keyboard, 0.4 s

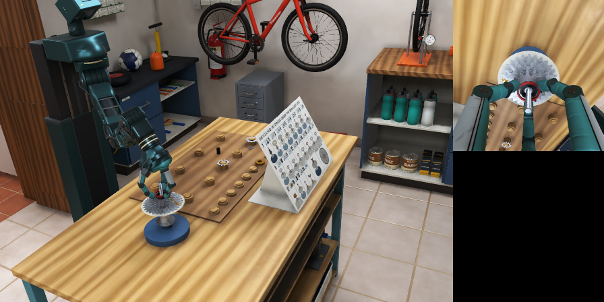R -252 689 1124, 1 100 0, -78 1 62, 37, tips 0 -26 153, 23 13 152, -24 14 152. Base. Camera 849, -3 45 89, 100 7 0

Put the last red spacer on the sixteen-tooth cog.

> f2 w1 x15
